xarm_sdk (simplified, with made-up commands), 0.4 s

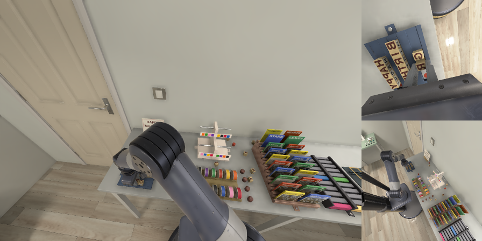R 290 435 43, 0 -1 -100, -100 2 0, 21. Base. Camera 25 164 729, 76 7 -65, 10 -100 0
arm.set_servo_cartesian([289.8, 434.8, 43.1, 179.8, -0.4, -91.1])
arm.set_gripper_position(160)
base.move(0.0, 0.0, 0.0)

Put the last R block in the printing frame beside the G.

arm.set_servo_cartesian([289.4, 430.5, 35.0, 179.8, -0.4, -91.1])
arm.set_gripper_position(0)
base.move(0.0, -0.1, 0.0)
